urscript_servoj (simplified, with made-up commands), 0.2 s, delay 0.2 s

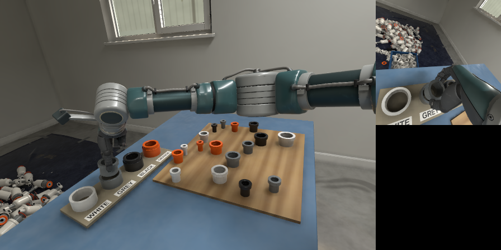R joints 74 38 -69 62 39 -77 82, 738 -325 88, 13 9 -99, 57 -82 0, 50, tips 15 14 124, 24 79 125, 6 79 125, -11 42 56, -22 42 51. Torso joints 635. Base. Camera 376 125 406, 23 -89 -40, -97 -22 -9
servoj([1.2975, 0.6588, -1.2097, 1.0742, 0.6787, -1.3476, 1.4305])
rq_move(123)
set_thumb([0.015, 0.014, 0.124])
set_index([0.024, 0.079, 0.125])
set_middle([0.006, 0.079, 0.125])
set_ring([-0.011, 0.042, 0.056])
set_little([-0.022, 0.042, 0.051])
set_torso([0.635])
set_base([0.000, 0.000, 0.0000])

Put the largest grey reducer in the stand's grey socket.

servoj([1.2848, 0.6553, -1.2141, 1.0715, 0.6644, -1.3440, 1.4448])
rq_move(163)
set_thumb([0.016, 0.027, 0.122])
set_index([0.023, 0.071, 0.125])
set_middle([0.006, 0.072, 0.124])
set_base([0.000, 0.000, 0.0001])
